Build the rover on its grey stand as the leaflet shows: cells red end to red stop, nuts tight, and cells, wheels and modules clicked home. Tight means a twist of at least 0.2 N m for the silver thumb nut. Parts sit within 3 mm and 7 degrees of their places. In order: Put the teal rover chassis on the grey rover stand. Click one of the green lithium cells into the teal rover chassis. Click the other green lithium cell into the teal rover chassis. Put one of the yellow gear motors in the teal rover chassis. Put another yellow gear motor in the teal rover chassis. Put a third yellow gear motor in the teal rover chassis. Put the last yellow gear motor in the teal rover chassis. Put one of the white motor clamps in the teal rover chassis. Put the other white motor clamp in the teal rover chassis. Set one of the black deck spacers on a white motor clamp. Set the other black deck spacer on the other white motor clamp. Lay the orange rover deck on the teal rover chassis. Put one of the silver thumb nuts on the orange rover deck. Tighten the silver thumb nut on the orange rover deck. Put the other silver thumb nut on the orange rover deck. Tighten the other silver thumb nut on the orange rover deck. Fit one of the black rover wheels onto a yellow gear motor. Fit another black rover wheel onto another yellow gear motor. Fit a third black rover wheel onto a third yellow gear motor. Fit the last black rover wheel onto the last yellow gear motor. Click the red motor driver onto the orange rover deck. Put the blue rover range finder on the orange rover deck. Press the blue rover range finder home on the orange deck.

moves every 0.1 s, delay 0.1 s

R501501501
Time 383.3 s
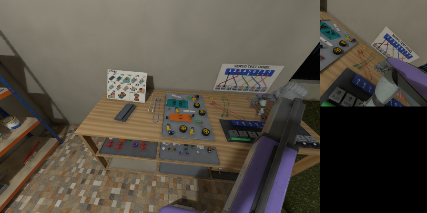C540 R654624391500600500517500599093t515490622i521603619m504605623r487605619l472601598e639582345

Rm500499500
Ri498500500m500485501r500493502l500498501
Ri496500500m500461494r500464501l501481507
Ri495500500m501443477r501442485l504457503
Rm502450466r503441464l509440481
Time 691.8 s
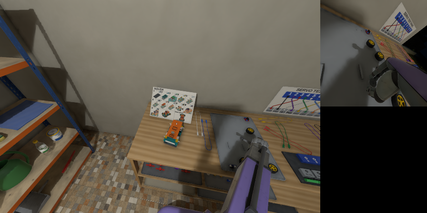C541 R660707364500600500579500561018t515531622i523562623m506565623r492528564l483531556e621651327

R439486526501486501500m499490496
R439486526500486501500t500514495
R438486526500486501500
R439486526500486501500
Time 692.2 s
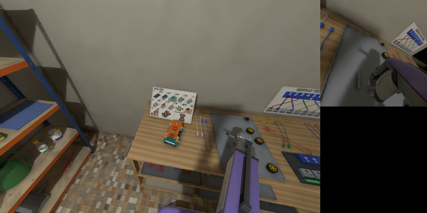C541 R636701374501600500566500575017t515531622i523561623m506564623r492529564l483531556e604646332

R440486526500485501500
R440486526501485501500
R438486526501486501500
R439486526500486501500
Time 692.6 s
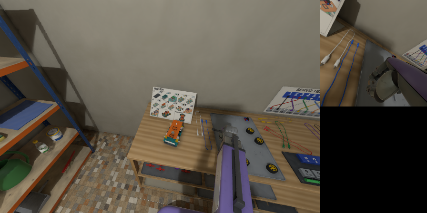C541 R611696385501600500550500587017t515531622i523561623m506564623r492529564l483531556e588641337

R439486526500486501500
R439485526500486501500
R439485526501486501500
R439486526501486501500
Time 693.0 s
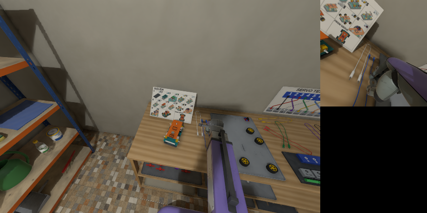C541 R587690396501600499532500595017t515531622i523561623m506564623r492529564l483531556e572637345

R439486526500485501500
R439487526500485501500
R439488526500485501500
R440490526501486501500
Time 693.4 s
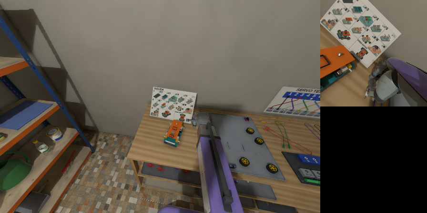C541 R562685406501600499513501599017t515531622i523561623m506564623r492529564l483531556e557633355

R444493525501486501500
R451500521500487502500
R461506516500489501500
R474511511500491501500
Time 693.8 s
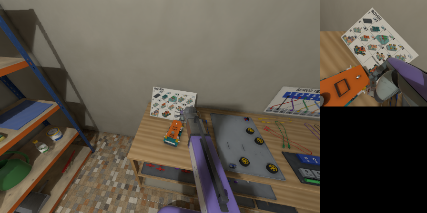C541 R541684416501600499494501600017t515531622i523561623m506564623r492529564l483531556e545633364

R487514505
R497511501501497501500
R501505500t499509497i500497499m500492497
hold
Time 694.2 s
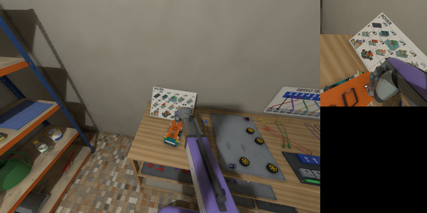C541 R536689418501600500487500599017t515531622i523561623m506564623r492529564l483531556e544636365

hold
Rm500493497
hold
R500499499
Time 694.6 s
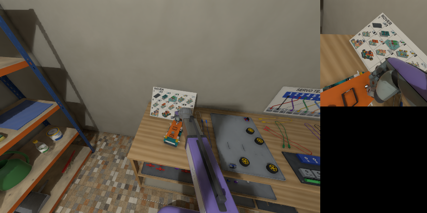C541 R536689418500600500487500599018t514530622i524561622m506565623r492529564l483531556e544637366

hold
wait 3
R502499498
hold
hold
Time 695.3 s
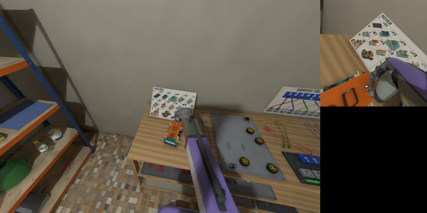C541 R536689418500600500487500599018t514530622i524561622m506565623r492529564l483531556e544637365

hold
hold
R501501498500501499500
R501503497500502498500
R501503498
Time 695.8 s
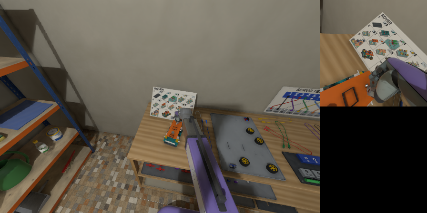C541 R536690417502600500488500599018t514530622i524561622m506565623r492529564l483531556e543637365

R500503499
R501503499
R501503499
R501504499
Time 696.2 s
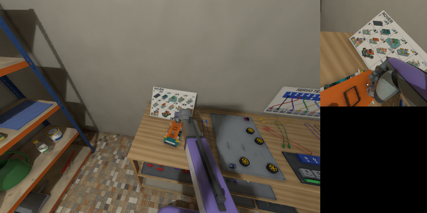C541 R536692417502600500489500599018t514530622i524561622m506565623r492529564l483531556e543639365

R501505499
R501499499t501510497m500492497
Rt501512497
hold
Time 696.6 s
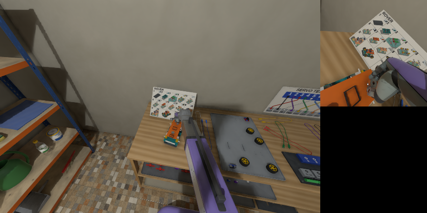C541 R536692417502600500489500599018t514530622i524561622m506564623r492529564l483531556e543639365

hold
Rt501511497i499497499
hold
Rt501509497
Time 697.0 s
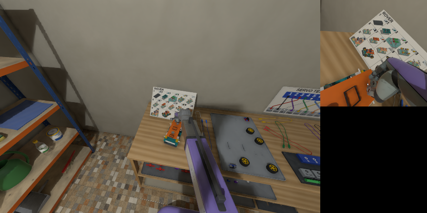C541 R536692417502600500489500599018t515530622i524561622m506565623r492529564l483531556e543639365

R501497499
R501495499
R499496499500500496500t500510497
R498498500500500491500
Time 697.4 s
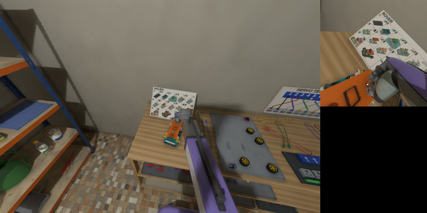C541 R536691417504600500489501599018t515530622i524561622m506564623r492529564l483531556e542638365

R497501500499500492500
R499502500
R500504499
R501504499
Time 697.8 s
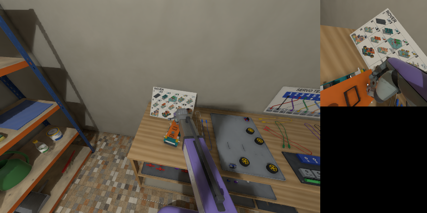C541 R536692417511599499489502599018t515530622i524561622m506564623r492529564l483531556e539639366

R501504499
R501503499
R501502499
R501501499
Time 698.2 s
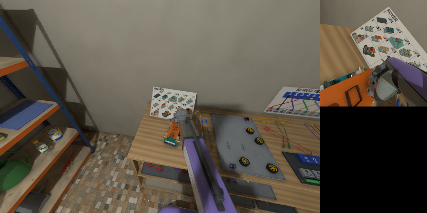C541 R535694417511599499489502599018t515530622i524561622m506564623r492529564l483531556e538640366

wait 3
Rt500506498i500499500m500495498r500500499
Rt500501500m500499500r500500499l500500501
Rt500499500i500501500m500501500r499500500l500500499
Rr499500500l501500500
Rt500499500i500501500r500500499l501500500
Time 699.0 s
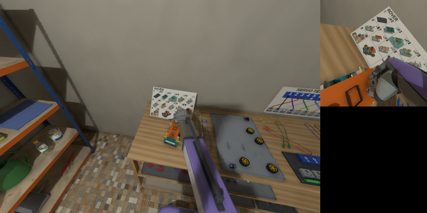C541 R536694417511599499489502599021t515529622i524563622m506567623r492529564l483531556e539640366

Rt500499500i500501500m500501500r501500500l500500501
Rt500496500i500504500m500504500
Rt500495500i500506500m500506499r500500503l500500502
Ri500506501m500503500r499500503l500500508
Rm500501500r499501509l500501510
Ri500502500l500500506
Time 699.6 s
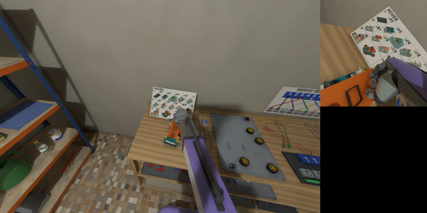C541 R536694417511599499489502599032t515524622i524569623m506572623r492529568l483531561e539640366

Rr500501504
Rr500501503l500501502
Rr499501503l500501502
R501498499500498502500r499501503l500501505
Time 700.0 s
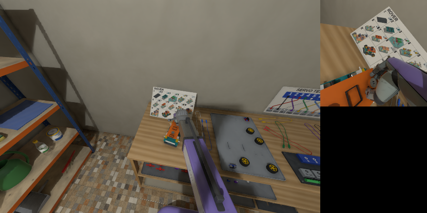C541 R536694417511599499489502599032t515524622i524570623m506571623r492530575l482532566e538640366

R504498499501492507500
R506497499500481511500
R506498499499465508500
R503498500500451504500
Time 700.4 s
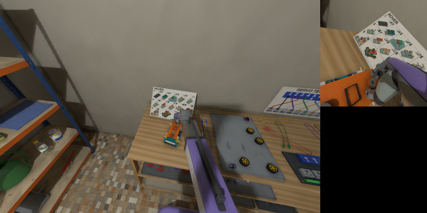C541 R537694417502600500471501596032t515524622i524571623m506571623r491531578l482532569e549640368

R501498501500444501500
R501498501500442501500
R501498500500441501500
R501498500499443501500
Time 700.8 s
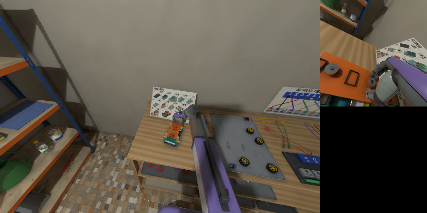C541 R537694418501600501413501548032t515524622i524571623m506571623r491531578l482532569e561641384

R500498500499443501500
R500499500499442500500
R500499500499442500500
R501498500498449500500t500503500m500497500
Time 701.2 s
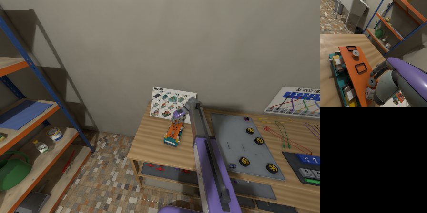C541 R537694418501600502404501471032t515524622i524571623m506571623r491531578l482532569e559641406

R500498500498468500500t500505500i500496500m500494500
R500499499499486500500t500505500i500493500
R500499498499497500500t500505500i500497500m500494500
R501499499500502499500t500504500i500496500
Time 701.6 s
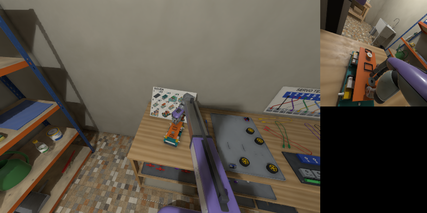C541 R537694418500600501423500437023t515528622i524566623m506566623r491531578l482532569e555641412

Rt500502499i499500500m500499499
R501499499500507500500t501506498i499497499m500497498r500500498l500500499
R501499499500525500500t501510497i499495499m500494498r500499496l501499497
R501499498500544501500t501511497i499494499m500494498l501499496
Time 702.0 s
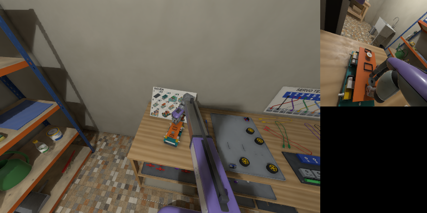C541 R537694418501600501417501444020t515530622i524566623m506564623r491531577l482532569e557641410

R501498498501553501500i499494499r500499496l502499496
R501498498501555501500t502511497i499493499m500494498r500499496l502500496
R501499498501555501500i499494499r500499496l501500496
R501499498501556501500r500499496l501499496
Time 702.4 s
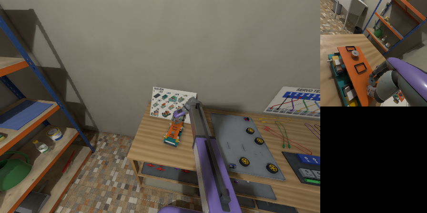C541 R537694418501600500401501512019t514530622i524565623m506563623r491530573l484531563e562641390

R500498498501555500500r500499496l500500497
R500498498501554500500r500499496l500500497
R500499498501554500500t503512496r500499496
R500499498501555500500r500500496l500500498
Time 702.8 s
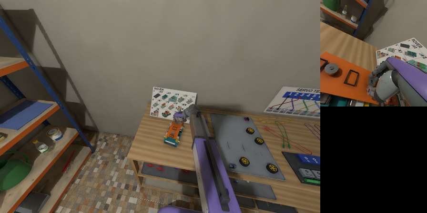C541 R537694418500600499437501578019t514530622i524565623m506563623r491529569l484531558e554641372

R500499498502555499500
R499499498502555499500r500500497
R499499499501554499500
R499499499501554499500t503511497r500500497
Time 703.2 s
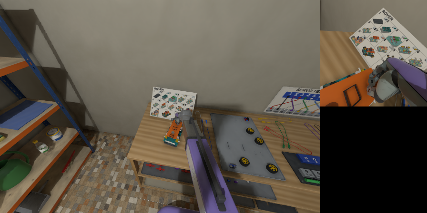C541 R537694417500600499508501600018t514531622i524565623m506564623r492528566l483531557e538641365

R499499499501555499500
R499499500501555499500
R500499500500556499500
R500499500500555499500
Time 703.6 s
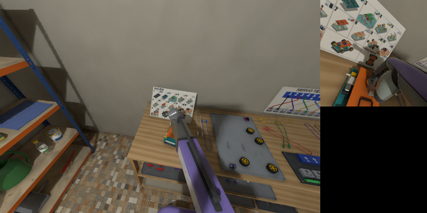C541 R536694417499600501574500567019t514531622i524565623m506564623r492528565l483531556e522641373

R500499500500556499500
R500499500499555499500
R500499501499555500500
R501498501499551500500
